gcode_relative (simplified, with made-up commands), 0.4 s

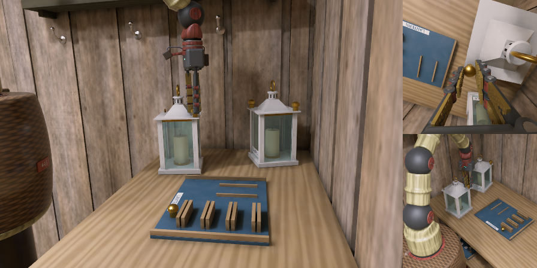R 609 208 227, 0 -1 -100, -22 98 -1, 23. Base. Camera 636 -793 365, -1 97 -22, 100 0 -4

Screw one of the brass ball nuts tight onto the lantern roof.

G91 G1 X0.2 Y-0.4 Z-0.1 A-0.2 B-0.1 C-44.4 S13.2
